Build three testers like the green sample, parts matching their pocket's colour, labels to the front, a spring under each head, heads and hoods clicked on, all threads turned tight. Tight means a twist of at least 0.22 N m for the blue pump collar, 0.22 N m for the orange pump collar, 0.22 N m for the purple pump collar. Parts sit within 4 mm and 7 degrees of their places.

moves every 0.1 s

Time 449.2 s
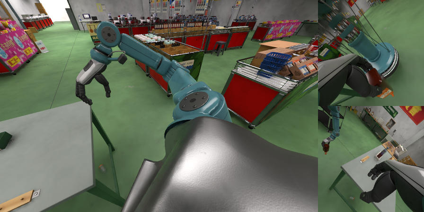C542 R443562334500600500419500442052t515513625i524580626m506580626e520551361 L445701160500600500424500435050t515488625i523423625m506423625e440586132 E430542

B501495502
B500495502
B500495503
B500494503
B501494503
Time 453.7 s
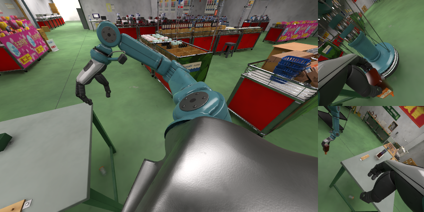C542 R443562334500600500419500442052t515513625i524580626m506580626e520551361 L445701160500600500424500435050t515488625i523423625m506423625e439586132 E430542

B500495503
B500495503
B501495503
B501495503
B500495502
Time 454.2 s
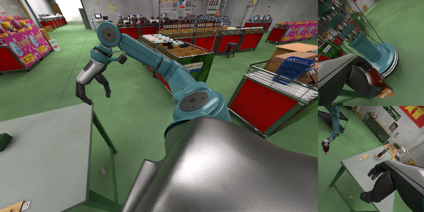C542 R443562334500600500419500442052t515513625i524580626m506580626e520551361 L445701161500600500424500435050t515488625i523423625m506423625e440586132 E430542

B500495502
B500495503
B501495503
B501495503
B500494503
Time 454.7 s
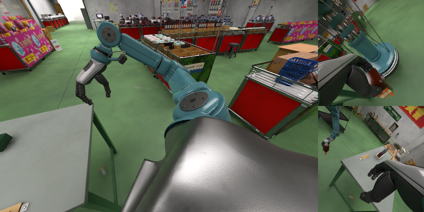C542 R443562334500600500419500442052t515513625i524580626m506580626e521551361 L445701161500600500424500435050t515488625i523423625m506423625e440586132 E430542

B500494502
B500495502
B501496502
B501496503
B500496503
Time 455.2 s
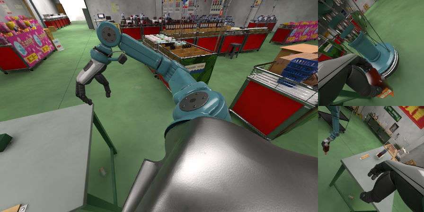C542 R443562334500600500419500442052t515513625i524580626m506580626e521551361 L445701161500600500424500435050t515488625i523423625m506423625e440586132 E430542

B500496502
B500496502
B500496502
B500496502
B501497501
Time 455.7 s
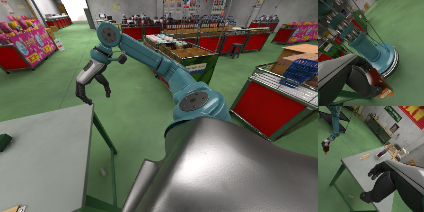C542 R443562334500600500419500442052t515513625i524580626m506580626e520551361 L444701161500600500424500435050t515488625i523423625m506423625e439586132 E430542

B501497501
hold
B500498501
B500498501
hold
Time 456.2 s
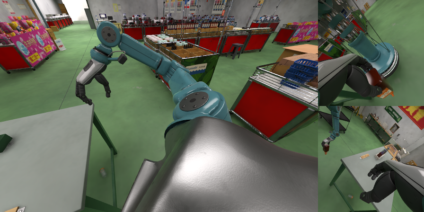C542 R443562334500600500419500442052t515513625i524580626m506580626e520551361 L445701160500600500424500435050t515488625i523423625m506423625e440586132 E430542

B500499501
hold
hold
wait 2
B500499501
hold
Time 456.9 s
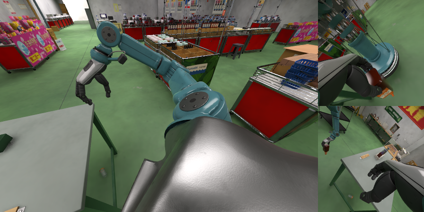C542 R443562334500600500419500442052t515513625i524580626m506580626e520551361 L445701161500600500424500435050t515488625i523423625m506423625e440586132 E430542

B500498501
hold
B500498501
B500497501
B500497501
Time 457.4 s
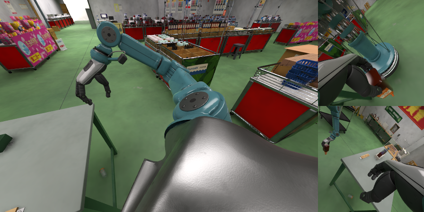C542 R443562334500600500419500442052t515513625i524580626m506580626e520551361 L445701161500600500424500435050t515488625i523423625m506423625e440586132 E430542

B500497502
B501497502
B501496502
B500496502
B500496502
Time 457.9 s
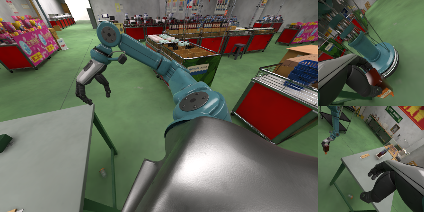C542 R443562334500600500419500442052t515513625i524580626m506580626e520551361 L445701160500600500424500435050t515488625i523423625m506423625e439586132 E430542

B500496502
B500495502
B500495502
B501495503
B501495503
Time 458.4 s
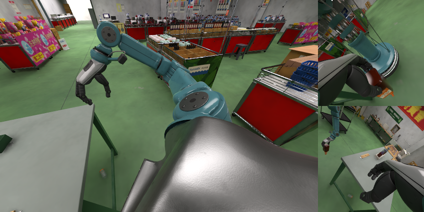C542 R443562334500600500419500442052t515513625i524580626m506580626e520551361 L444701161500600500424500435050t515488625i523423625m506423625e439586132 E430542

B500495503
B500495503
B501495503
B501495502
B500495502
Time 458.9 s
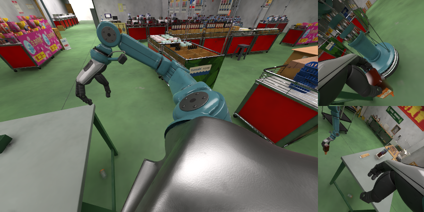C542 R443562334500600500419500442052t515513625i524580626m506580626e521551361 L445701161500600500424500435050t515488625i523423625m506423625e440586132 E430542

B500494503
B500494503
B500495503
B501495503
B501495502
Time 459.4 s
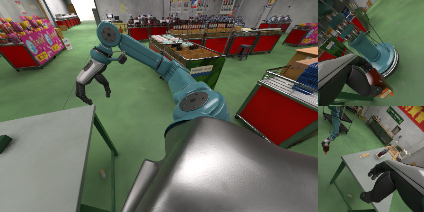C542 R443562334500600500419500442052t515513625i524580626m506580626e520551361 L445701161500600500424500435050t515488625i523423625m506423625e439586132 E430542

B500495502
B500496502
B500496503
B501496503
B501496502
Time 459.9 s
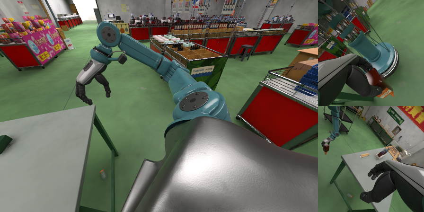C542 R443562334500600500419500442052t515513625i524580626m506580626e520551361 L445701161500600500424500435050t515488625i523423625m506423625e440586132 E430542

B500496501
B500496502
B500497502
B500497501
B500497501
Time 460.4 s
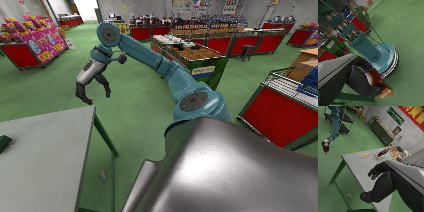C542 R443562334500600500419500442052t515513625i524580626m506580626e520551361 L445701161500600500424500435050t515488625i523423625m506423625e440586132 E430542

hold
B500498501
hold
B500499501
hold
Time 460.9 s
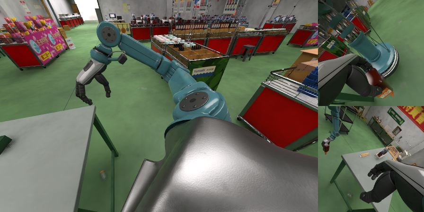C542 R443562334500600500419500442052t515513625i524580626m506580626e520551361 L445701160500600500424500435050t515488625i523423625m506423625e440586132 E430542

B500499501
hold
hold
B501499500
hold
